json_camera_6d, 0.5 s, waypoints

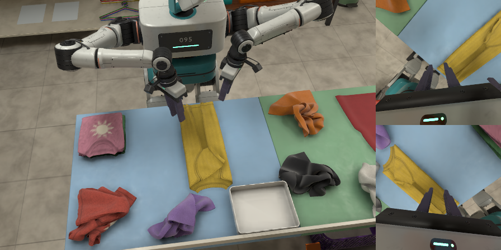R -38 -37 1303, 17 67 72, -64 -48 60, 36. L 142 -123 1372, -15 61 78, -45 66 -60, 36. Base. Camera 1115, -1 -60 -80
{"right": {"position": [-0.038, -0.037, 1.303], "rotation": [-0.751, 0.561, -0.348, -0.638, -0.479, 0.603], "gripper": 0.036}, "left": {"position": [0.142, -0.123, 1.372], "rotation": [0.879, 0.443, -0.176, -0.453, 0.659, -0.601], "gripper": 0.036}, "base": [0.000, 0.000, 0.000]}

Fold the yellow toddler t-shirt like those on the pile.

{"right": {"position": [-0.030, -0.085, 1.387], "rotation": [-0.956, 0.274, 0.105, -0.150, -0.764, 0.628], "gripper": 0.036}, "left": {"position": [0.100, -0.102, 1.401], "rotation": [0.968, 0.077, 0.238, 0.094, 0.771, -0.630], "gripper": 0.036}, "base": [0.000, 0.000, 0.000]}
